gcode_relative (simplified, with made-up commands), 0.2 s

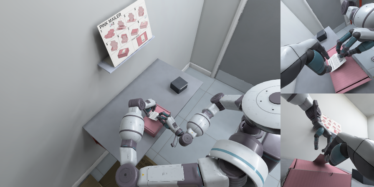R 539 40 976, 92 -2 -40, 38 -26 89, 0, tips 20 49 152, 29 62 153, 6 69 153. L 616 56 1009, -1 0 -100, -2 100 0, 29, tips 22 -33 153, 30 -82 155, 6 -82 154. Base. Camera 167 591 2212, 42 -41 -81, -75 -66 -5

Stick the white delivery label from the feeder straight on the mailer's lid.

T1 G91 G1 X-4.4 Y-0.4 Z-12.0 A0.0 B0.0 C0.0 S0.5
T2 G91 G1 X-1.3 Y-11.2 Z-7.0 A0.0 B0.0 C0.0 S28.4
